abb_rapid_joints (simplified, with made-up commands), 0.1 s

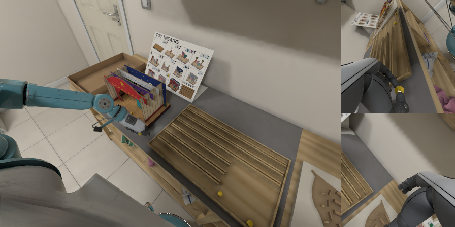R joints 40 57 9 138 68 -115 39, 395 -339 1074, 0 0 -100, 100 0 0, 96, tips 15 -12 123, 21 106 124, 4 106 125. L joints 73 81 -101 113 107 -27 -74, 385 318 791, 21 4 -98, -20 98 0, 5, tips 17 -32 106, 18 -60 107, 7 -43 68. Torso joints 277. Base. Head 28 49. Camera 148 37 1329, 58 31 -76, 47 -88 0
T_ROB_R: MoveAbsJ [39.9,56.7,8.7,138.2,67.7,-115.1,38.8], v10, fine, tool0;
T_ROB_R: g_MoveTo 96.0;
T_ROB_R: Set_thumb [15.0,-12.0,123.1];
T_ROB_R: Set_index [21.2,105.6,124.2];
T_ROB_R: Set_middle [4.1,106.3,125.3];
T_ROB_L: MoveAbsJ [72.7,81.4,-100.9,112.5,106.7,-27.3,-73.7], v10, fine, tool0;
T_ROB_L: g_MoveTo 4.7;
T_ROB_L: Set_thumb [17.3,-32.1,106.4];
T_ROB_L: Set_index [18.1,-60.3,107.1];
T_ROB_L: Set_middle [6.6,-43.3,68.2];
Set_torso [277.2];
Set_base [0.0,0.0,0.0];
Set_head [28.2,49.2];

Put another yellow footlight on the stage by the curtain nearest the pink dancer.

T_ROB_R: MoveAbsJ [39.9,56.7,8.6,138.1,67.6,-115.1,38.8], v10, fine, tool0;
T_ROB_L: MoveAbsJ [70.5,84.8,-97.9,106.3,119.0,-29.6,-85.4], v400, fine, tool0;
T_ROB_L: g_MoveTo 2.4;
T_ROB_L: Set_thumb [17.0,-32.7,105.9];
T_ROB_L: Set_index [19.1,-58.2,106.2];
T_ROB_L: Set_middle [6.6,-43.4,68.4];
Set_base [-0.1,-0.1,0.0];
